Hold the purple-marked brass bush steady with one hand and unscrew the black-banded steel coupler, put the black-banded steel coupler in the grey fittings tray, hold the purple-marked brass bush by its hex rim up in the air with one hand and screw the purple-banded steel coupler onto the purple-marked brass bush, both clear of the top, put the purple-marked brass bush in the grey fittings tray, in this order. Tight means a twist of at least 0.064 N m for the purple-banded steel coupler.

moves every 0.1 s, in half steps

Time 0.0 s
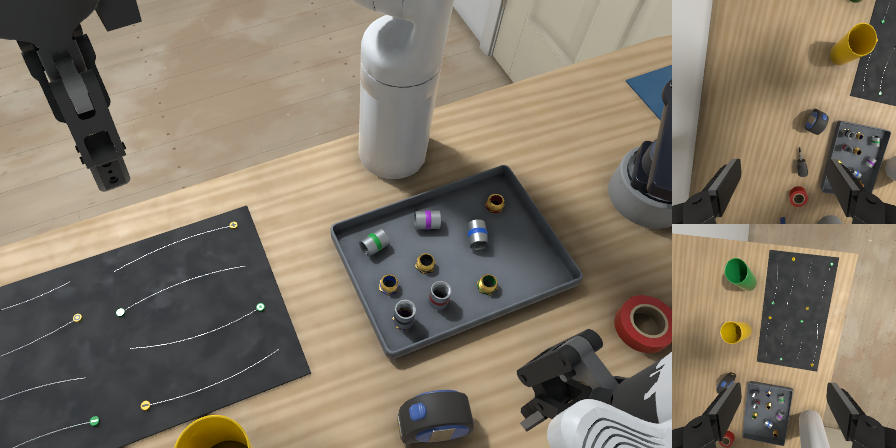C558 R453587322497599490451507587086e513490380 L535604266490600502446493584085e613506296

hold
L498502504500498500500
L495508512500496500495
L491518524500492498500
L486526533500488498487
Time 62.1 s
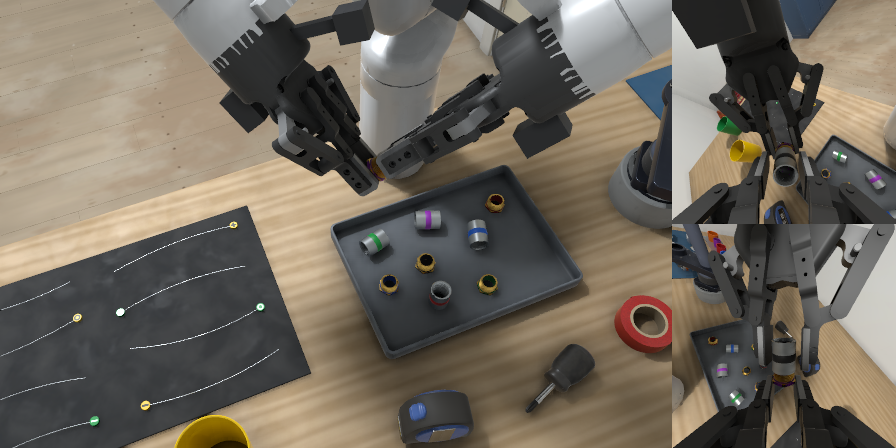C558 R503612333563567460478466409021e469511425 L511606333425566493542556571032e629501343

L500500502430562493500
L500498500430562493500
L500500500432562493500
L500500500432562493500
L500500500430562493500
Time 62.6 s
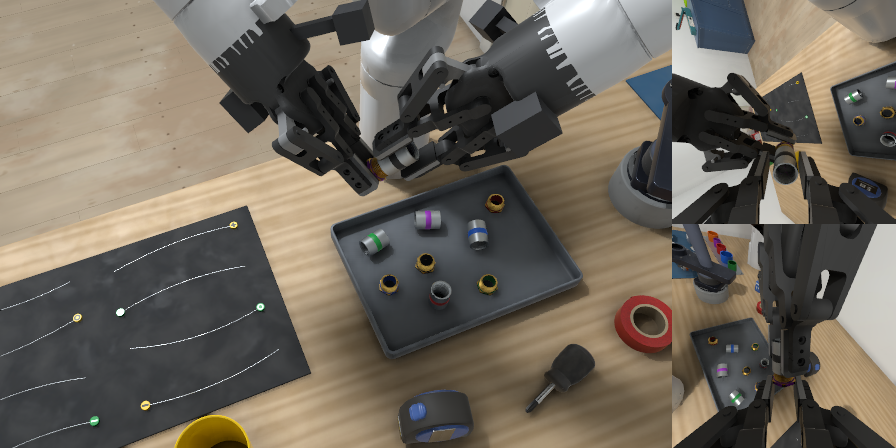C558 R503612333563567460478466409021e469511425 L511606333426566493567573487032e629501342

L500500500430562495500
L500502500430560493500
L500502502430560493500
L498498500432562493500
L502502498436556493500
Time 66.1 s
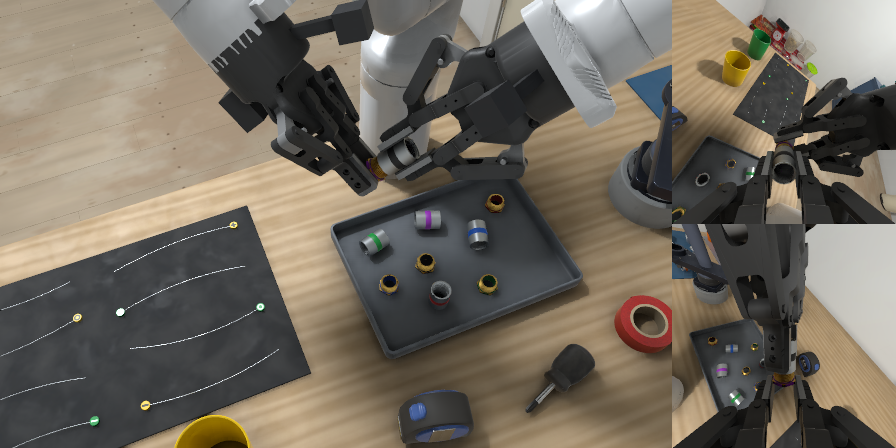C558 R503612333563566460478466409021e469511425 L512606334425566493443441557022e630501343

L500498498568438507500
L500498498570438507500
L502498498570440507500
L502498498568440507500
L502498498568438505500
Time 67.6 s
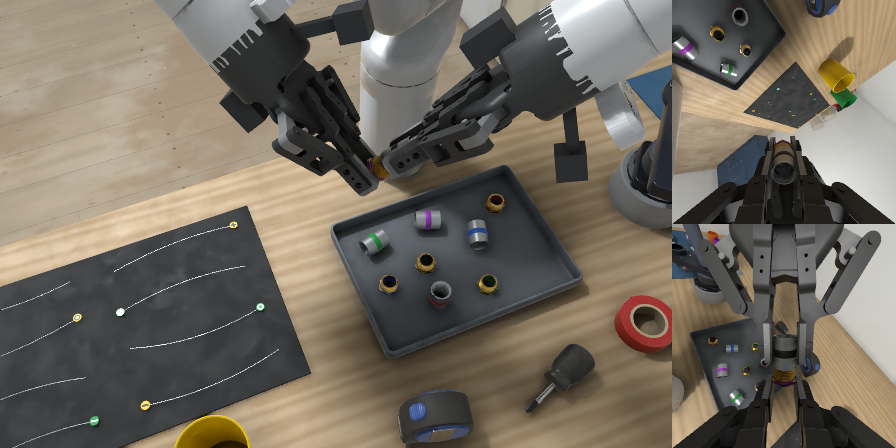C558 R503612333563567460478466409021e469511425 L512606333425566493474461412022e630501344

L510494502
L514488503
L520486501498504498500
L524492501496508496500e526494509
L524498503494514496500
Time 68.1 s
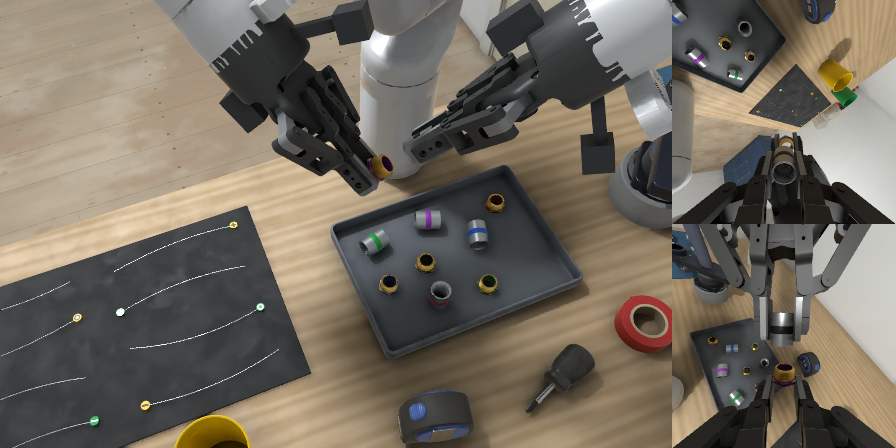C558 R503612333563567460478466409021e469512425 L517602334426567495469460414022e636500347

L524508501490520494500
L524520503488528491500
L520520505488530491500
L522532499487532487500
L518522503488532489500
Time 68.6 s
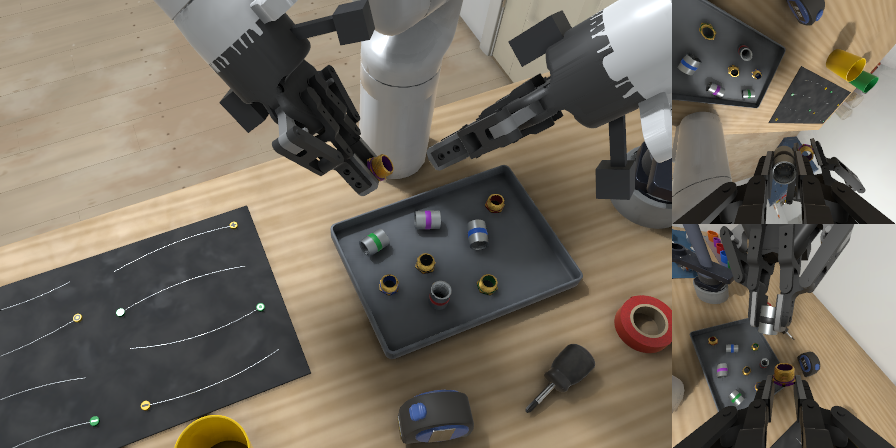C558 R503612333563567460478466409021e470511425 L523608335432573506444454431022e636496334

L522534497487532487500
L522526503486532491500
L520526501487532489500
L520530501487532489500
L520528501487530489500
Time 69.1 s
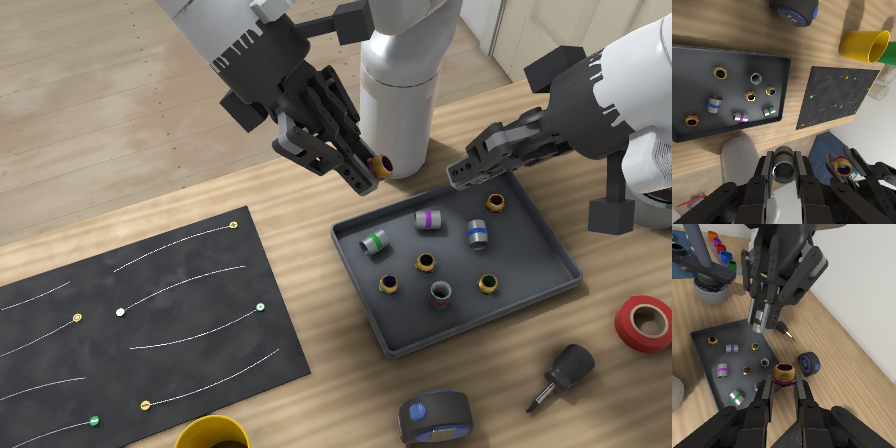C558 R503612333563567460478466409021e469511425 L529616335443581515422453458022e631497331

L522530503487530489500
L520526501487532489500
L520526501487532489500e480510507
L520526501488530489500e480510509
L520528503488532489500
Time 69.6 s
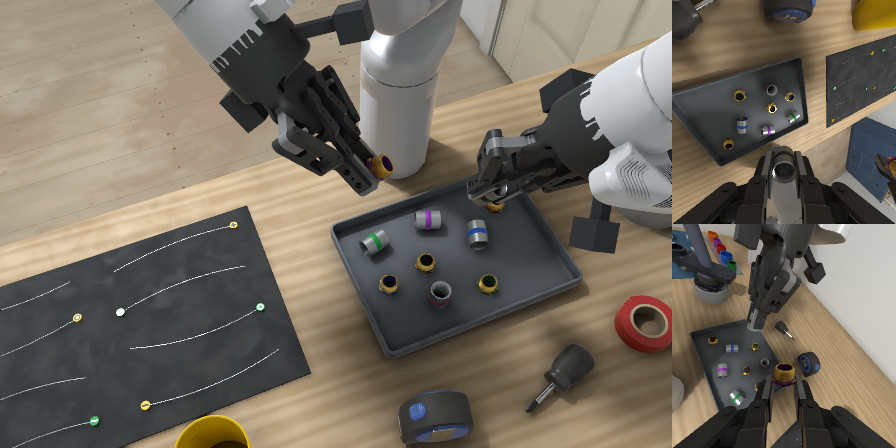C558 R503612333563567460478466409021e469511425 L535624336457588520410458490022e626499332

L520526499486532491500
L522528501487532489500
L518526501487530489500
L520526501487530489500
L522526501487532489500
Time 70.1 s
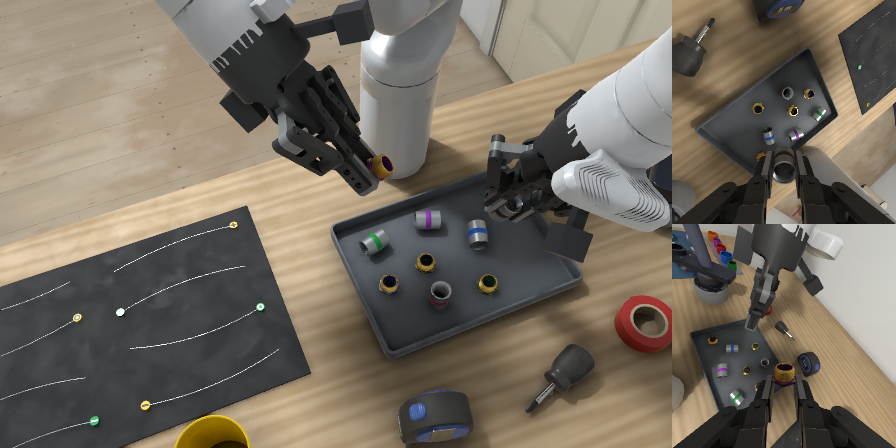C558 R503612333563567460478466409021e469511425 L541631336472594519408468523022e620502333

L520526501487532489500
L520528501487532489500
L518526501486532491500
L522528501487532489500
L520526501486530491500
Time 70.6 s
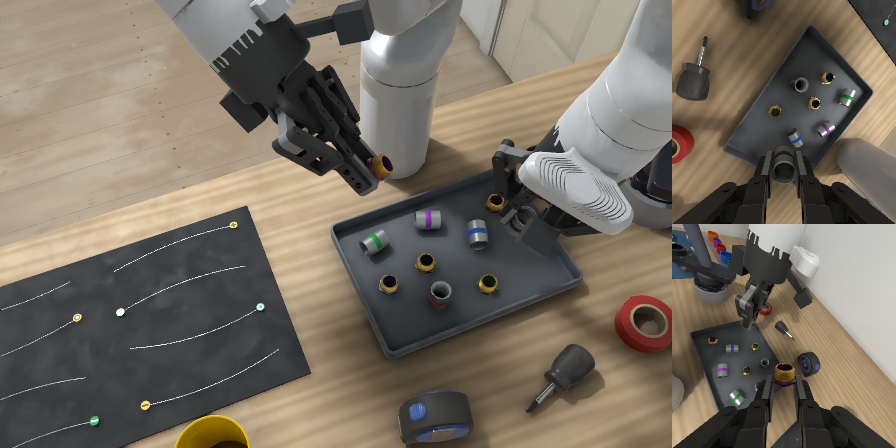C558 R503612333563567460478466409021e469511425 L546639336486598513418481555022e614506336

L520526501486530491500
L520526501487532489500
L520526501487530489500
L518530501486528491500e483520529
L514538499488522493500e479522527
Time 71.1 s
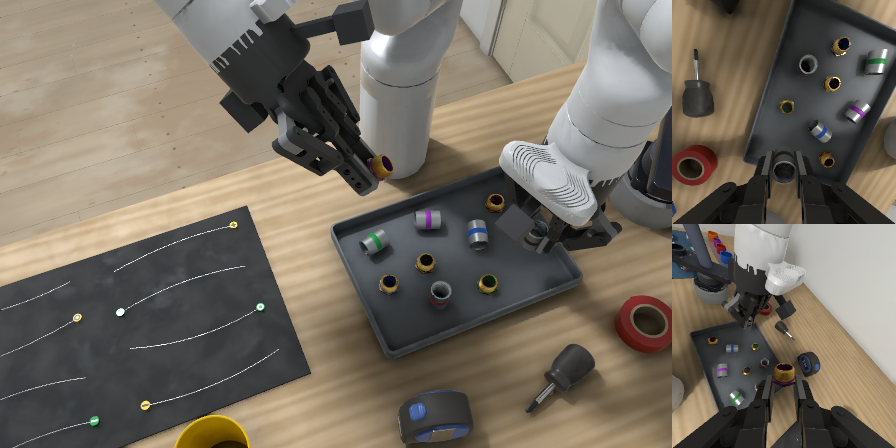C558 R503612333563567460478466409021e469511425 L552647336497600502436497577022e610511342

L510544498492516494500e475524519
L508548500496510498500e471524513
L504548500498504500500e474524509
L502540500e476520503
L500530500e482516499
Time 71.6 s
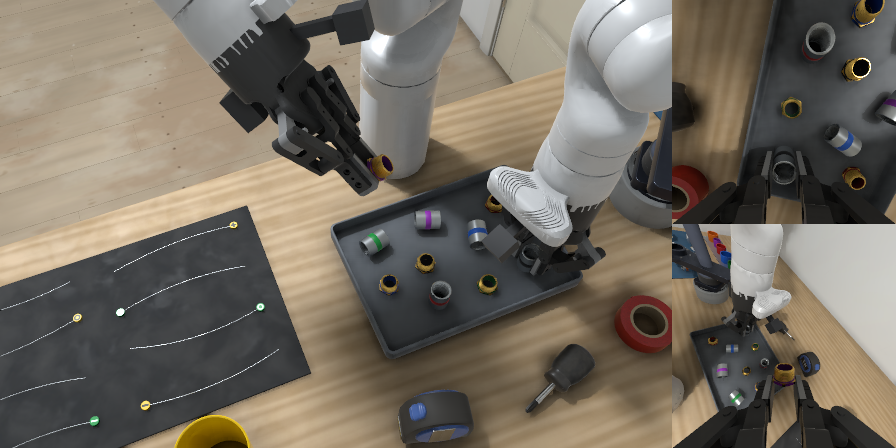C558 R503612333563567460478466409021e469511425 L553659336499600499441500581022e602518345

L500518500e490508500
L500508500e494504500
L498502500e498500500
L500502500500500500511e498502500
Le498502500
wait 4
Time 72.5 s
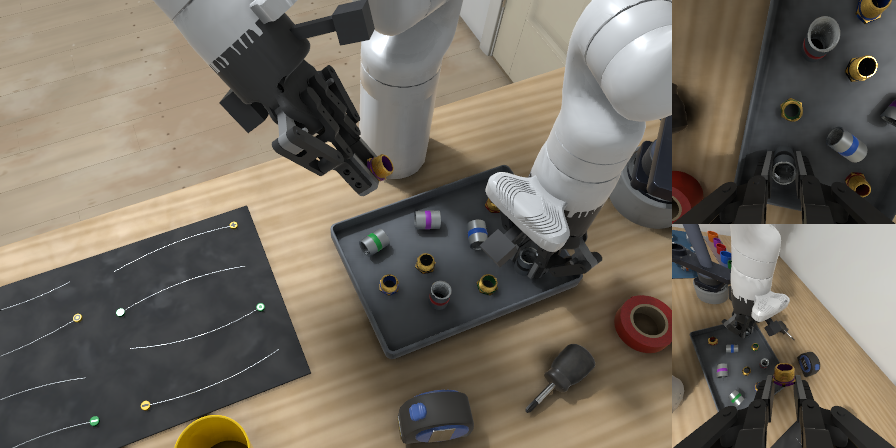C558 R503612333563567460478466409021e469511425 L553661336499600499441500581022e601519345

hold
hold
hold
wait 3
L500496500
L500490500
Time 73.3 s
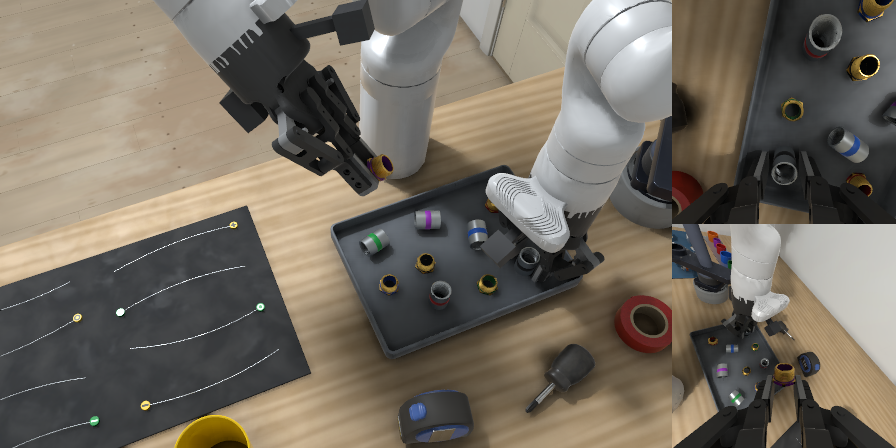C558 R503612333563567460478466409021e469511425 L553661336499600499441500581033e601519345

L500482500
L498474500500502500500
L496466502500504502500
L492462504498504504500
L488468509498508508500
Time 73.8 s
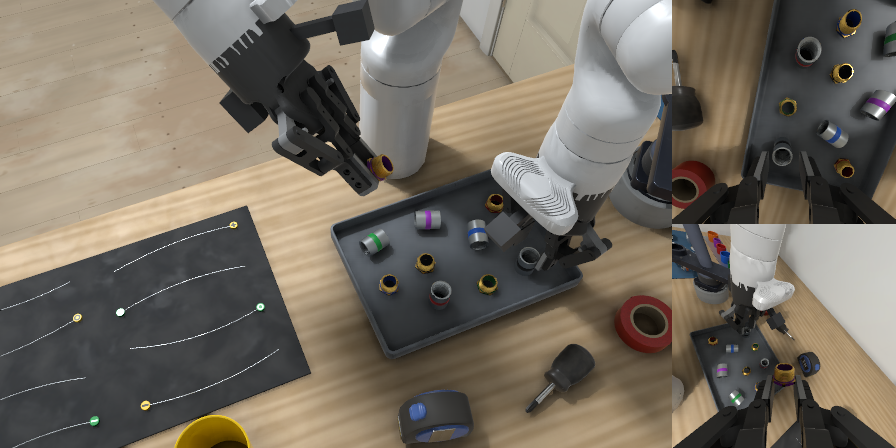C558 R503612333563567460478466409021e469511425 L552653336497600499443499582033e606514345

L481474511495514514500
L475484515493518518500
L469490521493522520500
L469496519493522522500
L469496521493522524500
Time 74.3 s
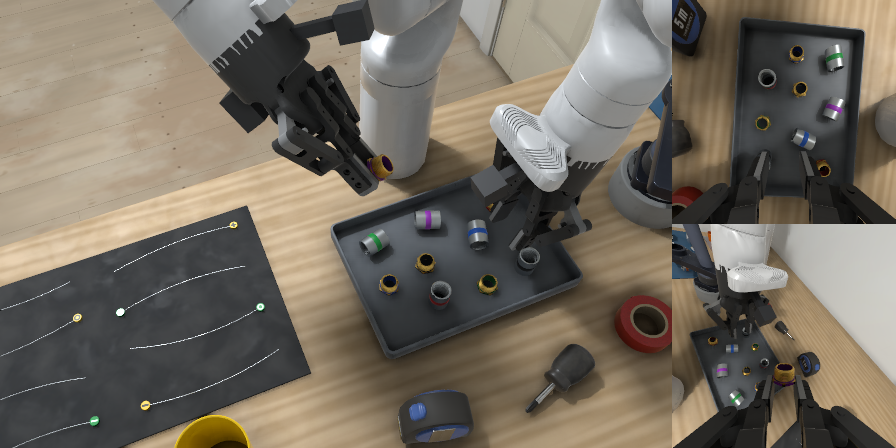C558 R503612333563566460478466409021e469512425 L545649341480598496459496591033e612511347

L467496520493524524500
L467496520493524524500
L467496518491524524500
L469496523493524524500
L469498521493522524500
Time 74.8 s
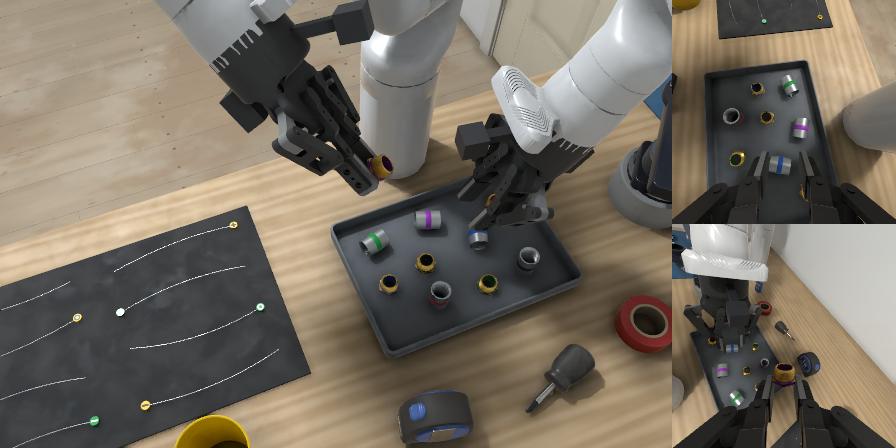C558 R503612333563567460478466409021e469512425 L536648347458591496483496598033e614511350

L469498517493520522500
L475498517493518518500
L481498511495514514500
L488498509497512512500
L492498504
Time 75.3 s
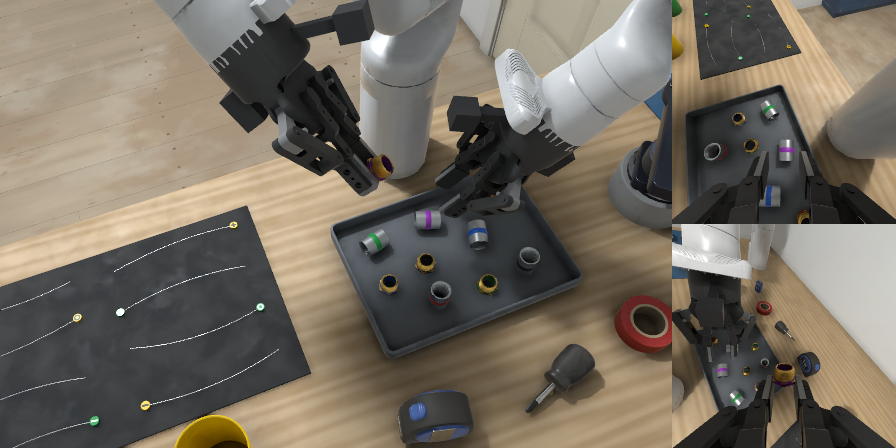C558 R503612333563567460478466409021e469511425 L529647351444583499499500600033e613512351

L496502502500502502500
hold
L500500500
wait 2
L498506500
L498514502
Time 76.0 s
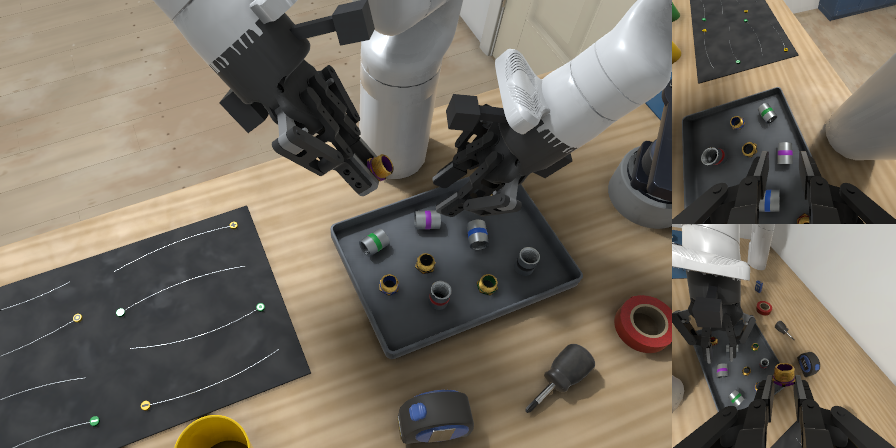C558 R503612333563567460478466409021e469511425 L528647351443582500500500600033e612513351

L496526502
L492534502500498502500
L490540500
L492540504
L492532500
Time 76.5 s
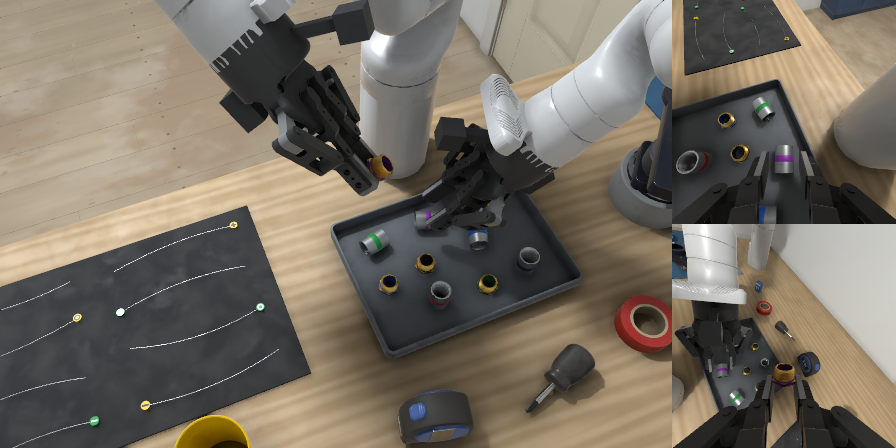C558 R503612333563567460478466409021e469511425 L526657351442582499499500600033e605520354

L496524500
L496512500
L498506502
L498502500
hold
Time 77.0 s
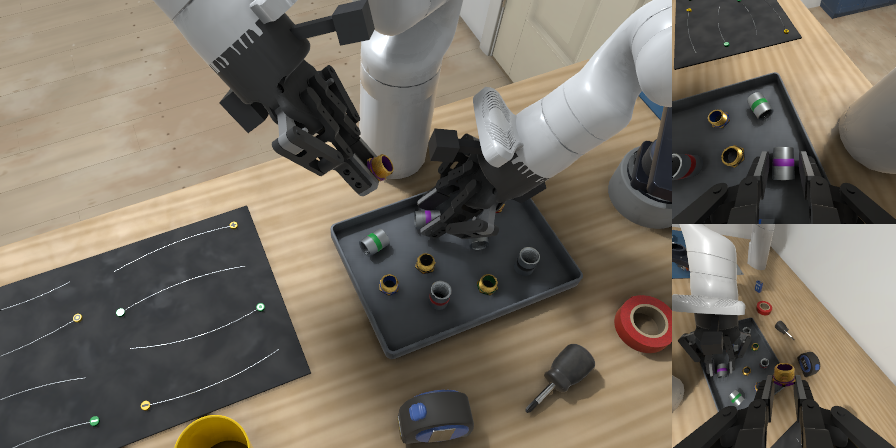C558 R503612333563567460478466409021e469511425 L525661352442582499499500600033e602522355

hold
L500500500500500500467
hold
hold
hold
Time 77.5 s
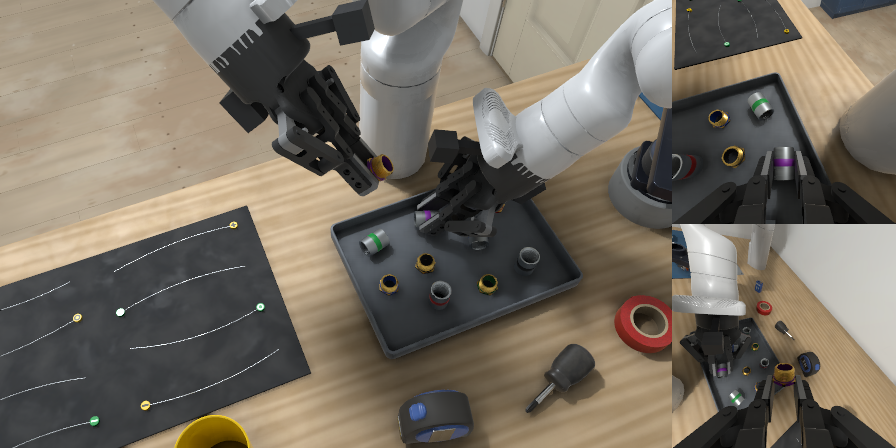C558 R503612333563567460478466409021e469511425 L525661351442582499499500600022e602522354

hold
hold
L500496500
L500492500
L500482502
L500472500
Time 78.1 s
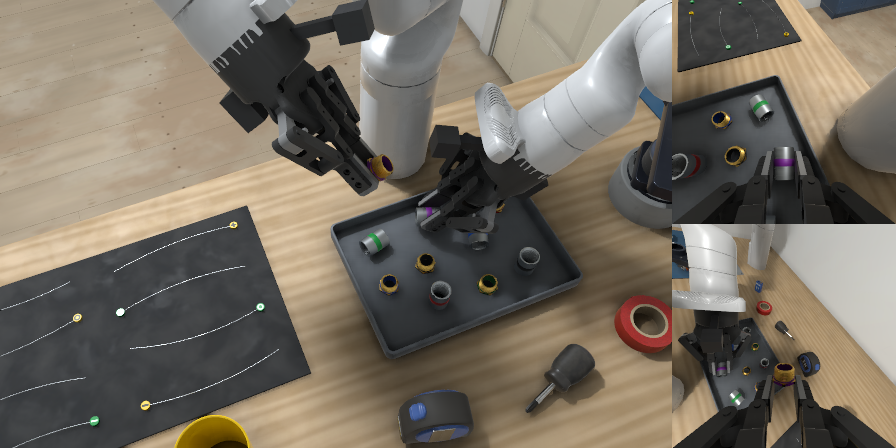C558 R503612333563567460478466409021e469511425 L526658352442582499499500600022e603521354

L500458500
L500452498502498498500
L498448498508496496500
L496448494512494493500
L496454490516494491500
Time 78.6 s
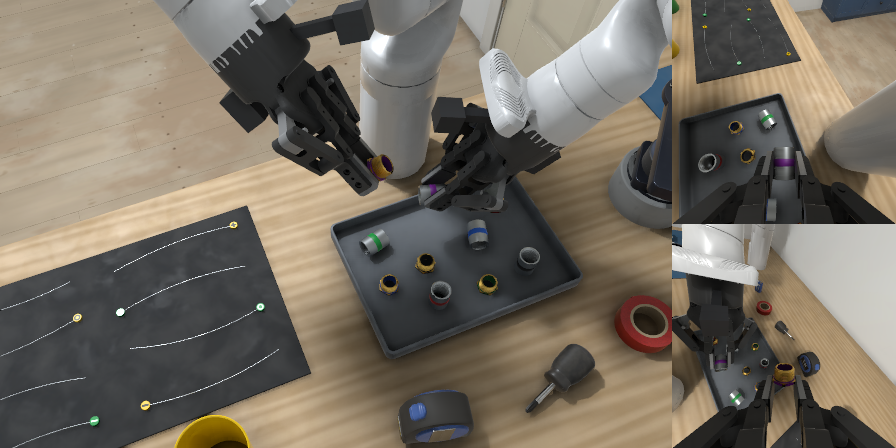C558 R503612333563567460478466409021e469511425 L525644351445584503495493600022e610512346

L497460488523492489500
L497464486527490489500
L495464486527490489500
L495464486527490487500
L495464486529488487500
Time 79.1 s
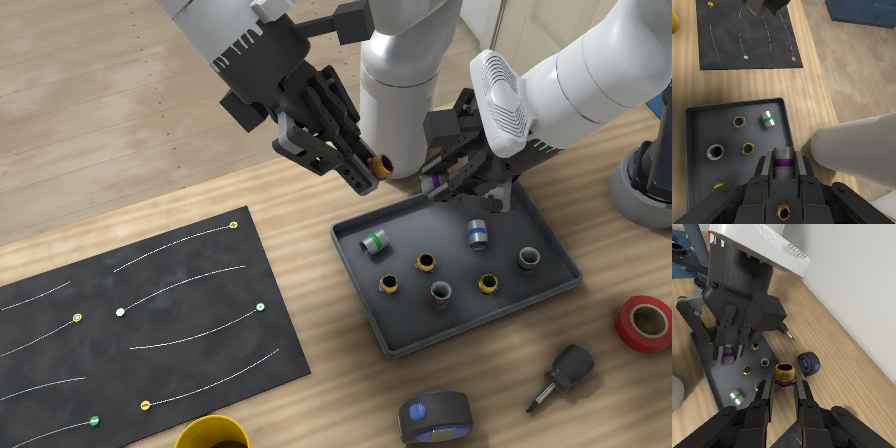C558 R503612333563567460478466409021e470511425 L524634347453587518483471594022e611506321

L493464486531488487500
L495464484531490487500
L493464484531490487500
L493464486531488485500
L495466486531488485500
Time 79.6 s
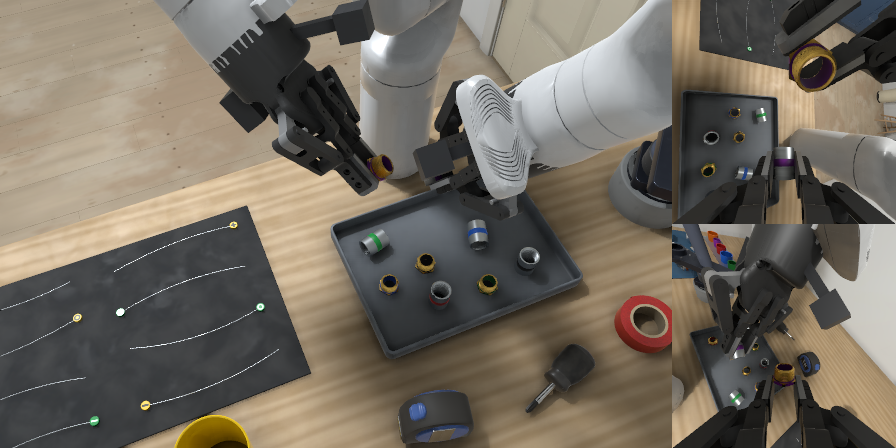C558 R503612333563567460478466409021e469511425 L523624343461584537468450580022e613506300

L495464484531488487500
L493464484531488487500
L493464484531488487500
L495466484531488487500e498514458
L493464484533488488500e498514460
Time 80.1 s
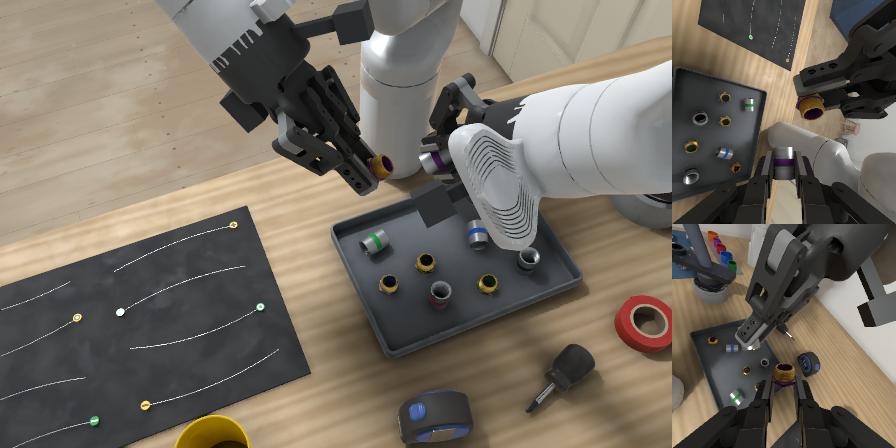C558 R503612333563567460478466409021e469511425 L521613338465576555452435559022e614508287

L493464484531488487500e496516460
L493464484531488487500
L493464486531488487500
L491466484529490487500
L491476488527492489500
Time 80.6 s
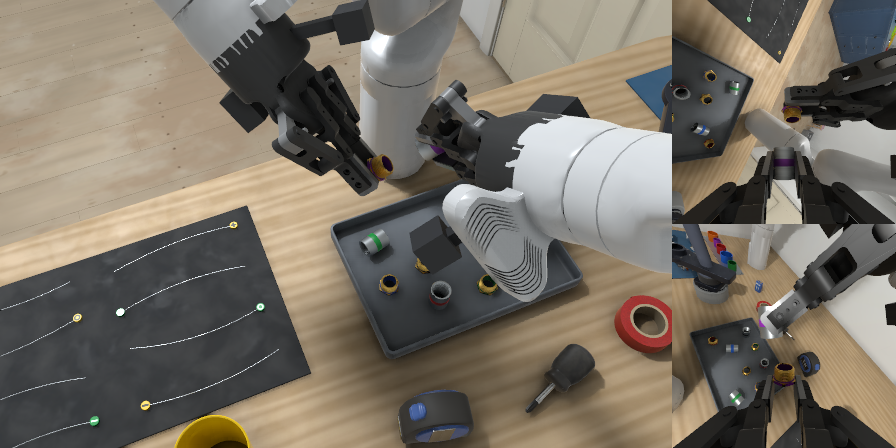C558 R503612333563567460478466409021e469511425 L519603334466562570439429534022e614512277

L487482487522492491500
L482494491516494493500
L478504493510496496500
L480514497504498498500
L484512499
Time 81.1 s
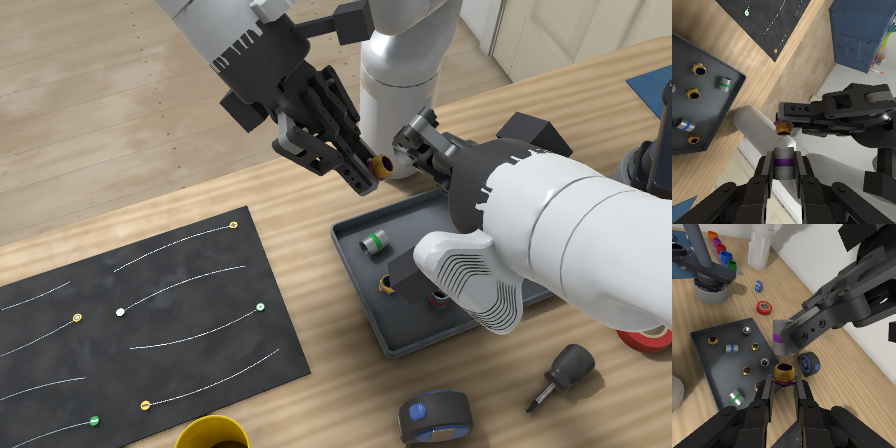C558 R503612333563567460478466409021e469511425 L514603332466556576434428523022e610518271

L490508502
L494506500
hold
hold
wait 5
L498502498
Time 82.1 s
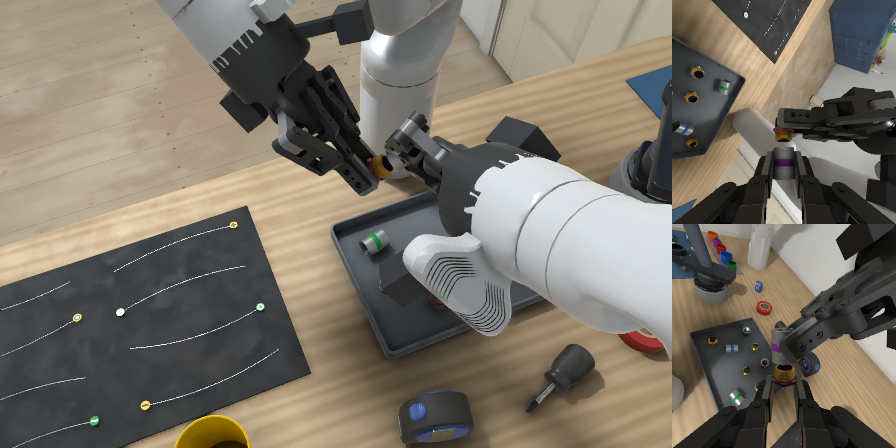C558 R503612333563567460478466409021e469511425 L513604332466556575434428523022e608519271

hold
L496506498
L494506500
L494506500
L494504500
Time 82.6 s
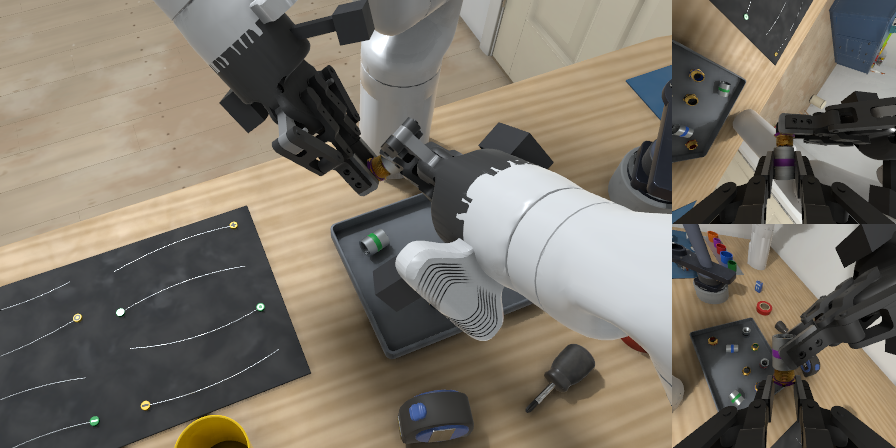C558 R503612333563567460479466409021e469511425 L512606331465556575434428523022e607520271

L496504500
L496504498
hold
hold
L498502500496504500500
